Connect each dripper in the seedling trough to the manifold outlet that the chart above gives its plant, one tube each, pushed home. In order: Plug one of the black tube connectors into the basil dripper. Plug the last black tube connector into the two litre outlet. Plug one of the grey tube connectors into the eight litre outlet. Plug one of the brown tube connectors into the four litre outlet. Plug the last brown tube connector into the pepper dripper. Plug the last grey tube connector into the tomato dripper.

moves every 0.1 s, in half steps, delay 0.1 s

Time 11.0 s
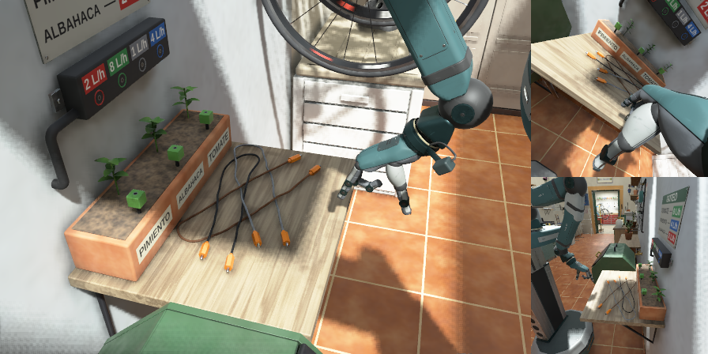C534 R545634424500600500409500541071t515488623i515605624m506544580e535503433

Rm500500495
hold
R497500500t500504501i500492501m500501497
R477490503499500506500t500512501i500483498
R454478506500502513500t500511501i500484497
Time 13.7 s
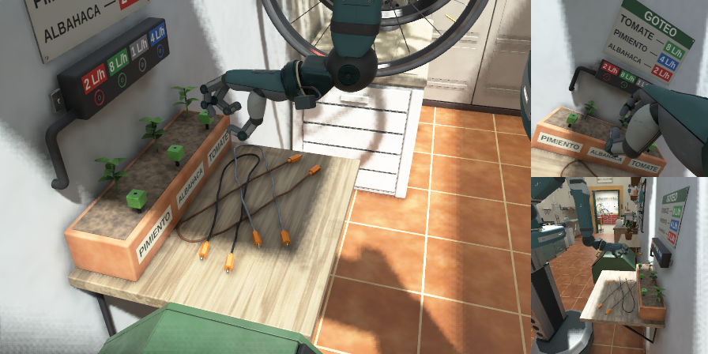C534 R478596429444582494426453549016t517525606i517569607m506544574e541480418

R489532486491498479500
R482544481489498470500
R480552478487498467500
R480566478487498464500
R480580478489498466500
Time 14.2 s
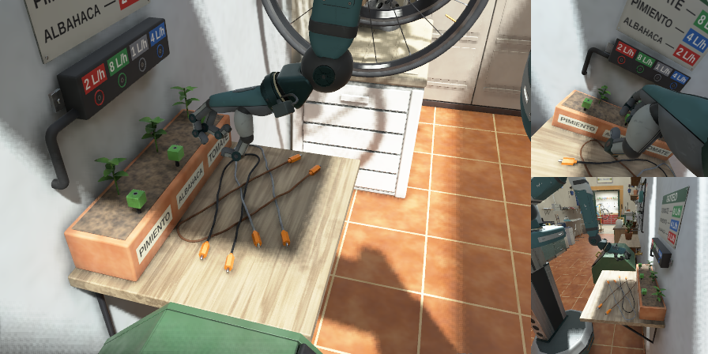C534 R475610423467593484416479550016t517525606i517569607m506544574e538483415

R485594481491498472500
R489602486493498478500
R493604491496498485500
R496598495497500490500
R498578497498500494500
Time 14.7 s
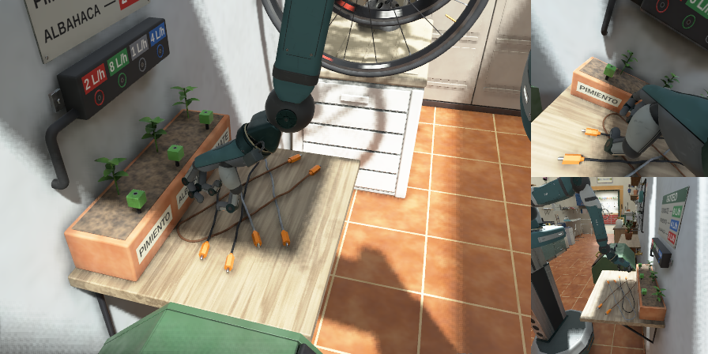C534 R473637419486596478413499550016t517525606i517569607m506544574e529503415

R499552498
R500526500500500500500
hold
hold
hold
hold
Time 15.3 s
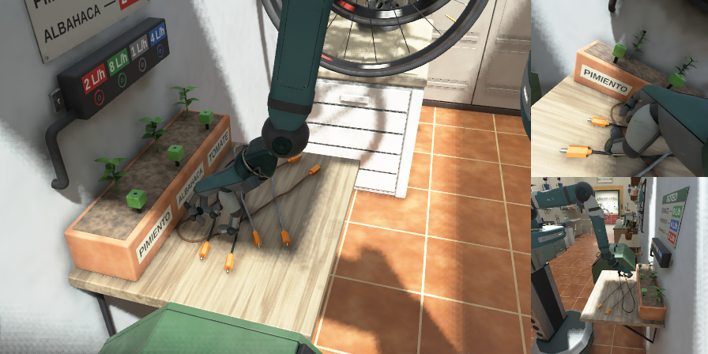C534 R472644419487597477413500550016t517525606i517569607m506544574e527509415

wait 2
R491512489500498500500
R484524477500494500500
R484530477
R489528483500496500500
R494526492
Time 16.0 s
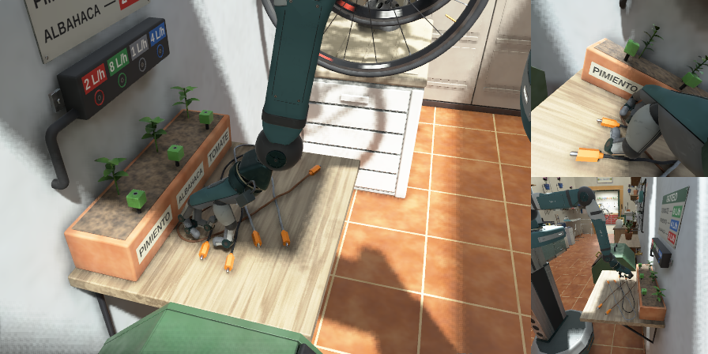C534 R469650414488597477412500547016t517525606i517569607m506544574e526515413

R498524494
R499514496
hold
Rt500499501
Ri500499501
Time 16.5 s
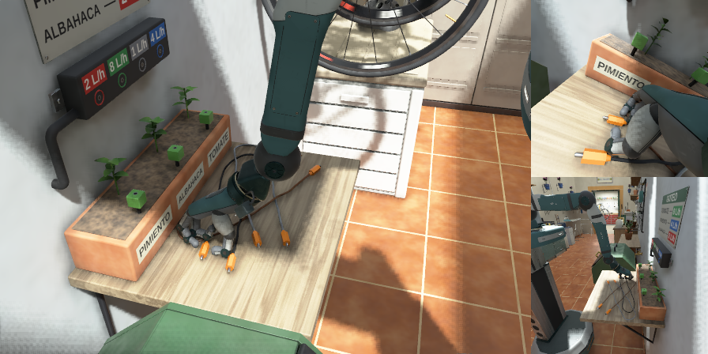C534 R469653414488597477412500547016t517526606i517569607m506544574e525518412

hold
Rt500504500i500495500
hold
Ri500495500
Rt500503500i500495500
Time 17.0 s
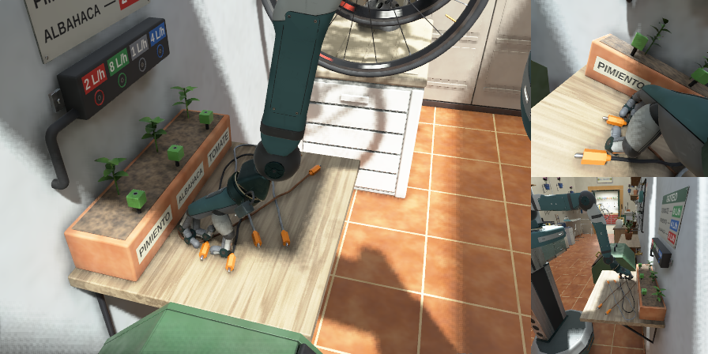C534 R469653414488597477411500547011t517529606i517566608m506544574e525518412

Ri501495500
Rt500497501i501495500
Ri501495500
Ri501495500
Rt500498500i501494500
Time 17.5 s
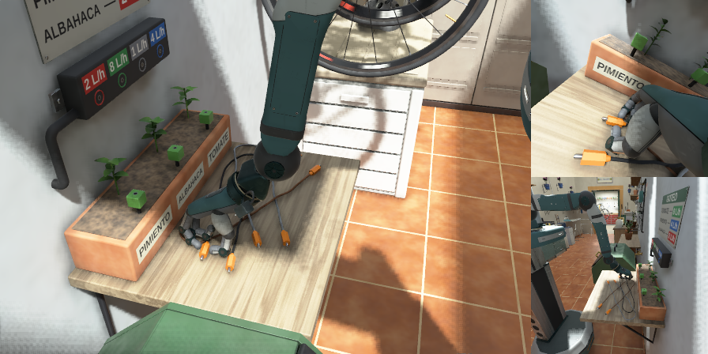C534 R469653414487596477412499547009t518528606i518561608m506544574e525518412

Ri500494499
Ri500494499
Ri500494499
Ri501495500
Rt500503499i500498498
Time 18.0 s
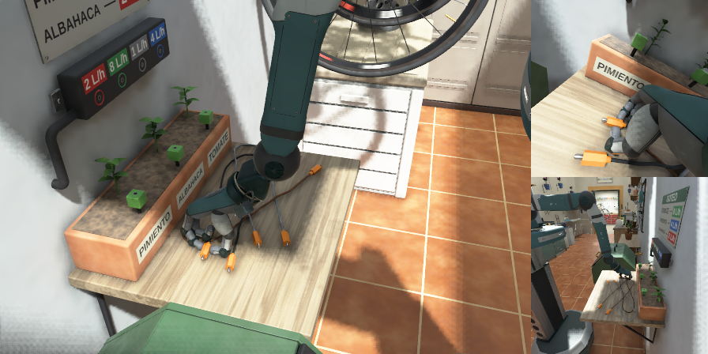C534 R469653414487596477411499547007t517527606i519555608m506544574e525518412

Rt500506498i501496497m500500497
Rt500509498i501494496
Rm500500497
Ri501493497m500500497
Rt501506497i502492497m500500497
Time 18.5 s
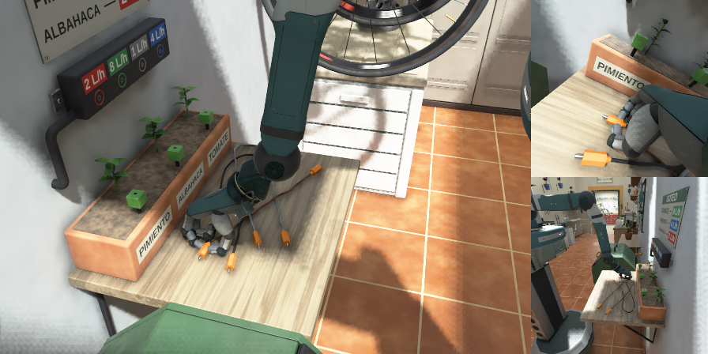C534 R469653414487596477411499546002t518533606i519555608m506544570e525518412

Ri502491496m500500497
Rm500500497
R500502500t500507496i501489495m500500497
R500492500t500510495i501486493m500500497
R501478502t500511494m500500497
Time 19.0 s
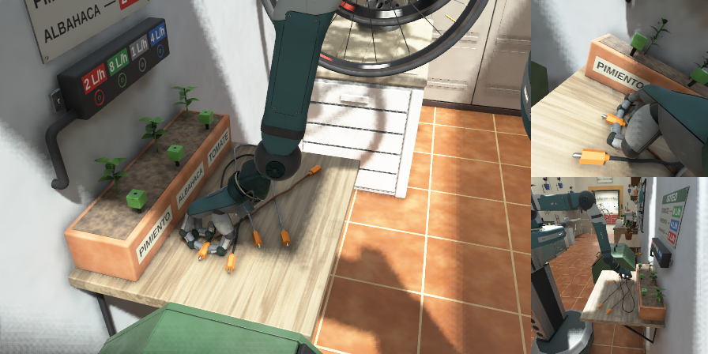C534 R469652414488597477412500547001t518533607i524554609m506544566e525517412

R503460508m500501498
R508450514500502500500i501486491m500501498
R512442521500506500500i503486491
R512438526499506498500
R512446521499504498500
